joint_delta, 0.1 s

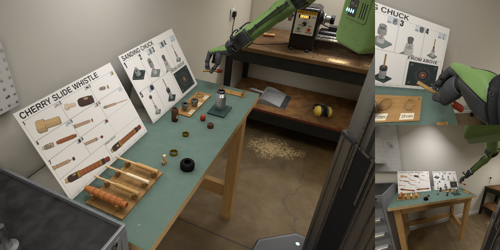R joints -38 64 66 -9 116, 282 -674 120, 29 5 -95, 49 -87 10, 4, tips 15 37 124, 24 55 126, 7 57 125, -10 44 56. Torso joints 944. Base. Camera 687 692 741, -18 -82 -55, -98 20 2

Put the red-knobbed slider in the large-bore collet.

R499504441687535496t502520492i497488495m499490495r500500500 B500500500
